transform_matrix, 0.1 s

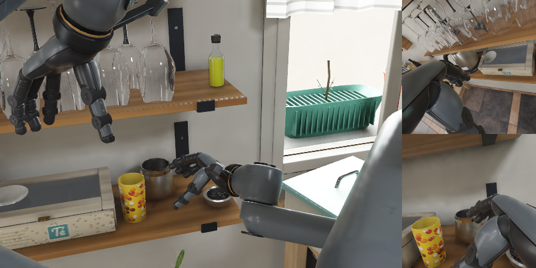R 552 -367 82, 76 24 -61, 52 -79 33, 89, tips 17 -6 123, 28 100 125, 6 100 125, -17 100 122. L 503 -50 349, 0 0 -100, -100 0 0, 96, tips 17 13 122, 29 -106 123, 6 -107 125, -18 -107 121. Camera 81 327 564, 47 -79 -40, -87 -50 -3
right matrix: 0.399 0.517 0.757 0.552 0.560 -0.791 0.245 -0.367 0.726 0.326 -0.605 0.082; gripper: 0.089; thumb: 0.017 -0.006 0.123; index: 0.028 0.100 0.125; middle: 0.006 0.100 0.125; ring: -0.017 0.100 0.122
left matrix: 0.000 -1.000 0.000 0.503 -1.000 0.000 0.000 -0.050 0.000 0.000 -1.000 0.349; gripper: 0.096; thumb: 0.017 0.013 0.122; index: 0.029 -0.106 0.123; middle: 0.006 -0.107 0.125; ring: -0.018 -0.107 0.121

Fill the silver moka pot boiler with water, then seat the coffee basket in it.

right matrix: 0.380 0.593 0.710 0.546 0.732 -0.662 0.162 -0.374 0.566 0.458 -0.686 0.085; gripper: 0.090; middle: 0.006 0.099 0.125; ring: -0.017 0.099 0.121
